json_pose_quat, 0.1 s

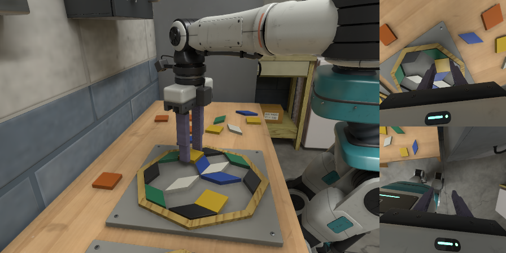R 180 -180 280, 0 0 -100, 0 -100 0, 60. L 401 408 34, 0 0 -100, -14 -99 0, 45. Base. Camera 198 865 310, 38 -84 -39, -92 -40 -2
{"right": {"position": [0.180, -0.180, 0.280], "rotation": [0.000, -1.000, 0.000, 0.000], "gripper": 0.060}, "left": {"position": [0.401, 0.408, 0.034], "rotation": [0.001, -0.997, 0.073, 0.000], "gripper": 0.045}, "base": [0.000, 0.000, 0.000]}

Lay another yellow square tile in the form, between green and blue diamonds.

{"left": {"rotation": [0.001, -0.997, 0.073, -0.001], "gripper": 0.060}}
